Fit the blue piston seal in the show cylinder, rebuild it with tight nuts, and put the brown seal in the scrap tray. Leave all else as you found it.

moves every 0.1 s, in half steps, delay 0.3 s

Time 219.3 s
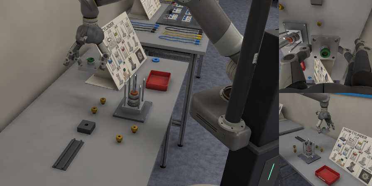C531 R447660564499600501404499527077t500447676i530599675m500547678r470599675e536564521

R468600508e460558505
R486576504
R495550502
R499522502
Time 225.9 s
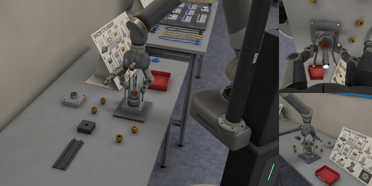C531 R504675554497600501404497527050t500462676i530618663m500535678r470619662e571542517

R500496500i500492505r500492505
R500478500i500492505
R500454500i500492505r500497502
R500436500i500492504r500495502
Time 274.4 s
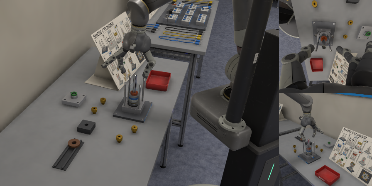C531 R497649556496600501404496527081t500447676i530624657m500551678r470622659e581539518

R375512524t500495500
R378524523
R382536522
R389552520
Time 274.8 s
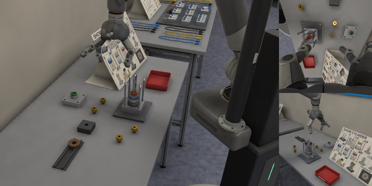C531 R471647560498600501404498527098t500439676i530625657m500559678r470622659e556549516

R398570519
R414590516e421588519
R434602513
R457600508
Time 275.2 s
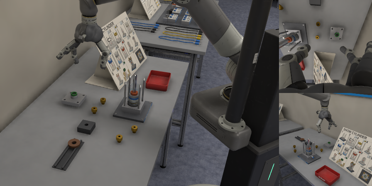C531 R449656564499600501404499527098t500438676i530625657m500560678r470622659e533567521

R477588505
R491568501
R496546499
R498522499
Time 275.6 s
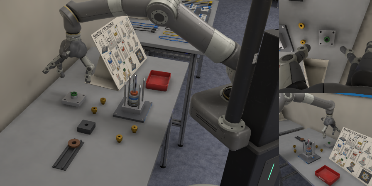C531 R437677567499600501404499527099t500438676i530625657m500560678r470622659e522582524

hold
hold
hold
hold
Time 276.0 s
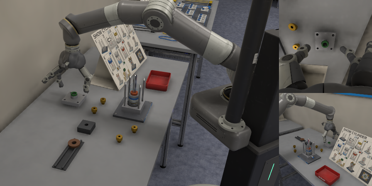C531 R435685567498600501404497527099t500438676i530625657m500560678r470622659e521584524

R502518501
R500536500
R500552500
R500554500
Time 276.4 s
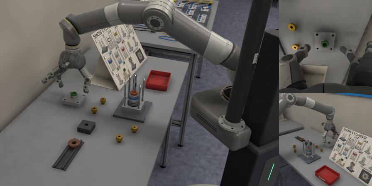C531 R436686567497600501404497527099t500438676i530625657m500560678r470622659e521584524

R500546500
R499532502t500506500m500497500r500502498
R500516500t500507500m500496500
Rt500506500m500496500
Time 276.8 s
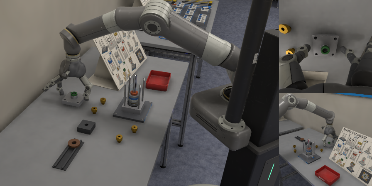C531 R435698567498600501404498527098t500438676i530625657m500560678r470622659e518589525

Rt500502500m500496500
Rm500496500
Rt500501500m500495500
Rt500504500m500495500
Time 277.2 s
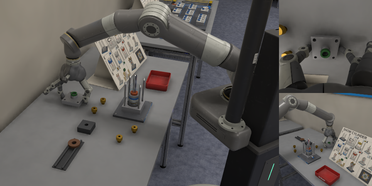C531 R435699567497600501404497527089t500444676i530625657m500556678r470621660e518590525

Rt500505500m500495500
Rt500505500m500495500
Rt500501500m500500499
Rt500509499i500497503m500486498r500501499
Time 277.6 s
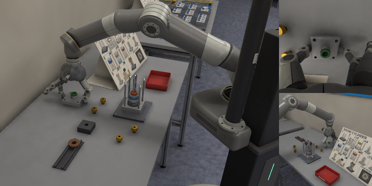C531 R436699567497600501404497527081t500446676i530625657m500550678r470621660e518590525

Rt500519498i500493506m500472495r500498502
Rt500527496m500461491r500494505
Ri500492506r500492506
Rt500528495i500492506m500461490r500492506
Ri500492506r500493505
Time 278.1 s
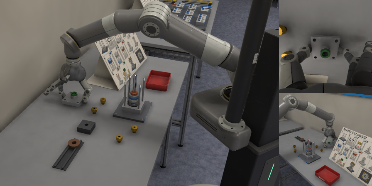C531 R435699567497600501404497527078t500447676i530619662m500548678r470619662e518590525

Ri500492505r500493504
R499496502i500492505r500494504
R499486502i500492505r500495503
R502472501i500492505r500494503e503490491
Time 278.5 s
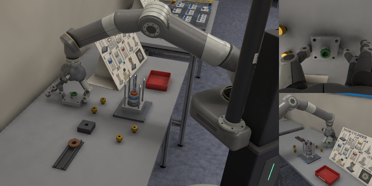C531 R436700567497600501404497527077t500448676i530610668m500548678r470609669e518590525

R503450499i500493504r500497502
R505428498r500497502
R515402499r500497502
R527386495501500498500i500498501r500499500
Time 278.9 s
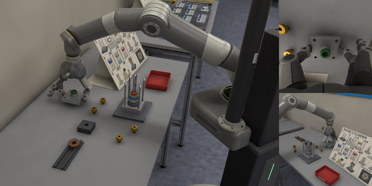C531 R436692567497600501404497527077t500448676i530600674m500548678r470603673e519588524

R546382491
R563388488r500500499
R583402487r500497501
R599416484e584416472
